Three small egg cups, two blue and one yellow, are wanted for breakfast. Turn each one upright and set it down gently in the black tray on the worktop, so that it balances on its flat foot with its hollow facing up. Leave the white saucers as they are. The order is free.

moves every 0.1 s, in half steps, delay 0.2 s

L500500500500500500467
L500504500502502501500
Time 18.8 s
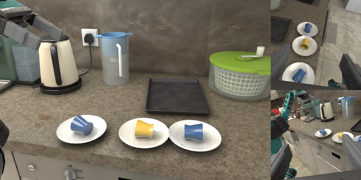C525 R539536285437507577578504563094e542591212 L451527382586550487486498401094e373558357

L502510501502504504500
L502520504504506508500
L502532507507510514500
L502544510507514516500
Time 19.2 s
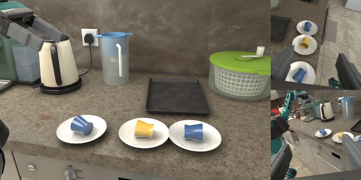C525 R539536285437507577578504563094e542591212 L451528382584552485484499401074e373558358

L505556512506514518500
L506570515507514516500
L506582518507516516500
L506590521507514516500
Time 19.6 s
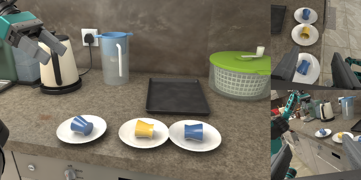C525 R539536285437507577578504563094e542591212 L452539385576562480474501404061e374557359

L508596522507514516500e501510498
L506594521507516516500e503510503
L506590518506516515500e505502507
L504580514504514517500e504496508
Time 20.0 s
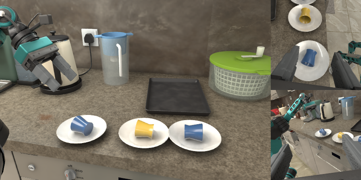C525 R539536285437507577578504563094e542591212 L453560389565572475462503408061e374559358

L502568510504514517500e507492514
L501552508505514512500
L499532504504510508500
L499516502
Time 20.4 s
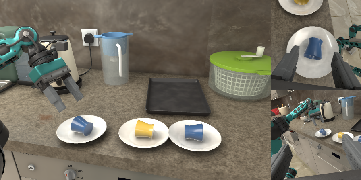C525 R539536285437507577578505563094e542591212 L454577392553580471451500413061e375559360

L500506500500502503500
hold
hold
L500500500
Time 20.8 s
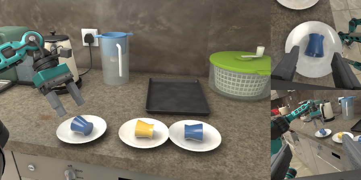C525 R539536285437507577578505563094e542591212 L454580392549582470448500415061e376558361

L503510500
L505524497
L507536495
L509544495
L509542495e498512493
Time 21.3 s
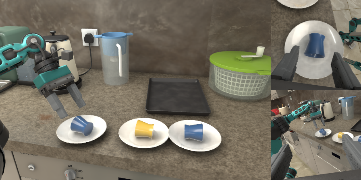C525 R539536285437507577578505563094e542591212 L455583392549582470448500415061e375558361

L509534495
L508524496
L504514498
L501506498
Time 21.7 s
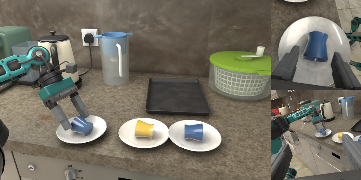C525 R539536285437507577578504563094e542591212 L457591391549582470448500415061e375560360

hold
hold
L499500502500498500494
hold
hold
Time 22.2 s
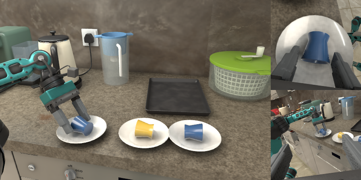C525 R539536285437507577578504563094e542591212 L458593390549582470448500415061e375560360

L500500500500500500494
hold
L500500500500500500494
hold
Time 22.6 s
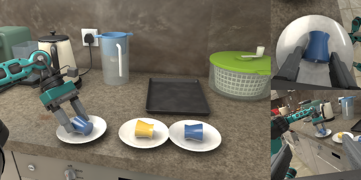C525 R539536285437507577578505563094e542591212 L457593391549582470448500414050e375560360

hold
L500498500
L500490500500500500494
L500480500
L501466498
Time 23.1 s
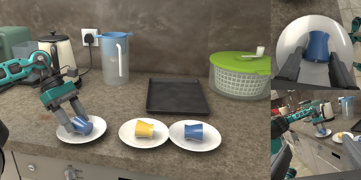C525 R539536285437507577578504563094e542591212 L457593391549582470449500414049e375560360

L501454498
L500454500
L500460500e507498511
L500478500e506502508
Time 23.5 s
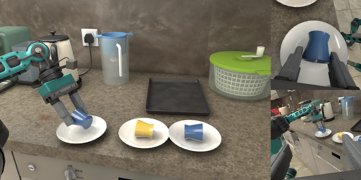C525 R539536285437507577578504563094e542591212 L457586391549582470449500414049e375558361

L500492500e502504501
hold
hold
L503496503507502501500
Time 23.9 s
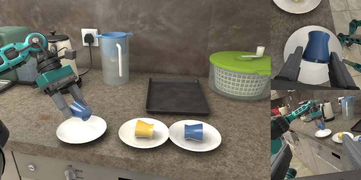C525 R539536285437507577578505563094e542591212 L457581391549582470449500414049e376558362

L506490508514506502500
L513482516523508501500
L521478522532510503500
L528480529535512505500
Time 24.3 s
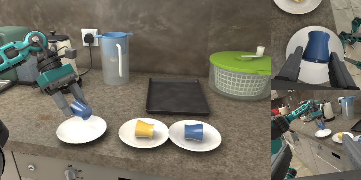C525 R539536285437507577578504563094e542591212 L458580391548584474447504415049e377558363

L533484535533514507500
L541490542533514507500
L547496550535514508500e538486542
L553498555534514510500e551484548
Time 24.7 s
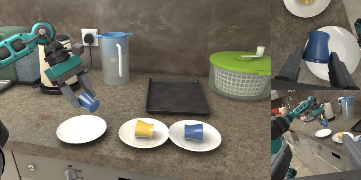C525 R539536285437507577578504563094e542591212 L464575398543590491439522424049e381554369

L560498563532514511500e557476550
L567498569534514512500e563472550
L572498573533514514500e574480549
L575496575533514514500
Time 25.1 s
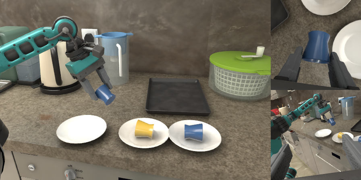C525 R539536285437507577578504563094e542591212 L476575410536593510429535439049e392550379

L574496577531512516500
L574498577530512517500
L575498575530514517500
L574498574530514520500
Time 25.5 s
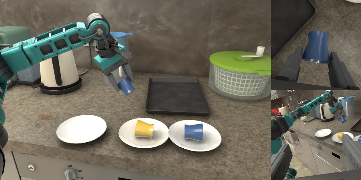C525 R539536285437507577578505563094e542591212 L492574426528592529419538456049e410545389

L569498570530512520500
L564500564529512521500e583488507
L558500556528512523500e581488502
L550502549526512525500e575488497
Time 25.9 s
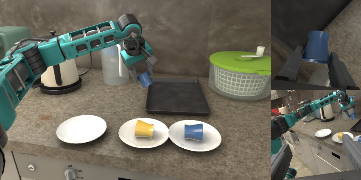C525 R539536285437507577578505563094e542591212 L508574442518587547410534473049e430543394

L544510541526512525500e566498495
L536516535525510526500e559500492
L529526527524508528500e555508491
L523532522522508524500e543512492
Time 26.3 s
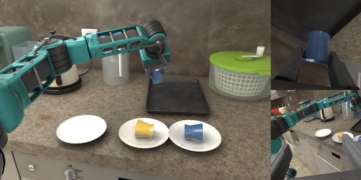C525 R539536285437507577578505563094e542591212 L520575453508578562403520488049e447541394

L517538514519508521500
L509536508511504515500
L503534503
L500530500
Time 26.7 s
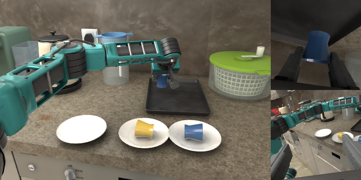C525 R539536285437507577578505563094e542591212 L526581458499567574400503496049e457543392

L500524500500500500500
L500516500
L498510499
hold
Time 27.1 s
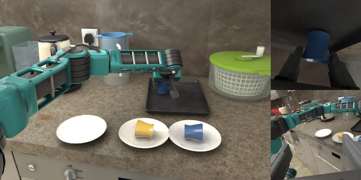C525 R539536285437507577578505563094e542591212 L526588459497565576400500496049e459545391

hold
hold
L499508502499500502512
hold
hold
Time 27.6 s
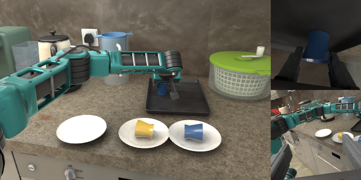C525 R539536285437507577578504563094e542591212 L526588458497565576400500496049e459546391

hold
hold
hold
hold
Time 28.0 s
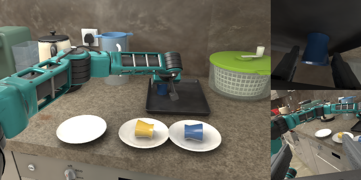C525 R539536285437507577578505563094e542591212 L526589459497565576400499496061e459546391

hold
L501484493
L502468488
L501452483
L500444474498496499500
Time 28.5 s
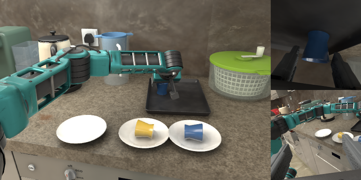C525 R539536285437507577578505563094e542591212 L526587458497565576400499496061e459545391

L503446468494490495500
L505456465489482491500
L507476464486476488500
L508494460486472488500
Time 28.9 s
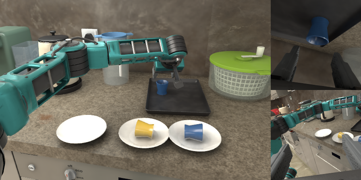C525 R539536285437507577578504563094e542591212 L527576452495568573400502491061e458541391

L511504452486470488500
L516504443486470488500
L518504432486468488500
L520504423488468490500
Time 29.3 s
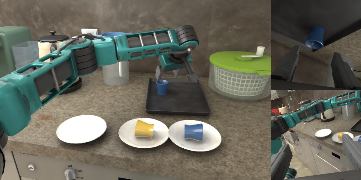C525 R539536285437507577578505563094e542591212 L529574442487576563405509469061e464539389

L525504414486468491500
L527502405488468493500
L529502399488468493500e543494476
L530502398489468494500e543476470
